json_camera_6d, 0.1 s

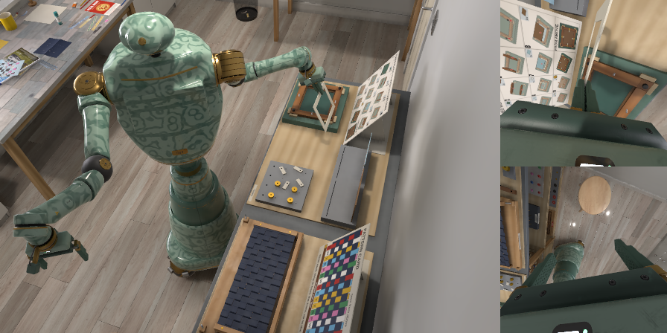R -547 277 1232, 7 61 79, -98 19 -7, 110. L 315 -335 1876, 51 59 63, -81 8 58, 1. Base. Camera 1510, -6 -62 -79
{"right": {"position": [-0.547, 0.277, 1.232], "rotation": [0.192, 0.769, -0.610, -0.979, 0.192, -0.067], "gripper": 0.110}, "left": {"position": [0.315, -0.335, 1.876], "rotation": [-0.288, 0.804, -0.520, -0.813, 0.082, 0.577], "gripper": 0.001}, "base": [0.000, 0.000, 0.000]}

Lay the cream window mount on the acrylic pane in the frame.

{"right": {"position": [-0.547, 0.277, 1.232], "rotation": [0.192, 0.769, -0.610, -0.979, 0.191, -0.067], "gripper": 0.110}, "left": {"position": [0.312, -0.385, 1.913], "rotation": [-0.284, 0.802, -0.525, -0.779, 0.126, 0.614], "gripper": 0.000}, "base": [0.000, 0.000, 0.000]}
